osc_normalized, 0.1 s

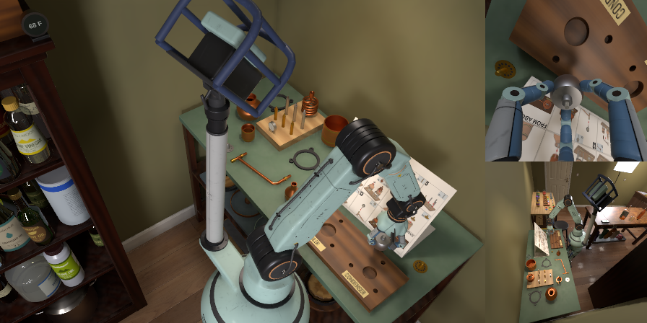R 396 -86 954, 0 3 -100, -18 98 3, 47, tips 0 -30 146, 27 16 146, -29 17 146. Base. Camera -391 -402 2157, 38 54 -75, 82 -57 0

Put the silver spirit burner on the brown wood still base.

[-0.067, 0.129, -0.008, -0.022, 0.001, -0.001, 0.54, 0.000, 0.000, 0.000, 0.000, 0.000, 0.000, 0.000, 0.000, 0.000, 0.000, 0.000, 0.000]
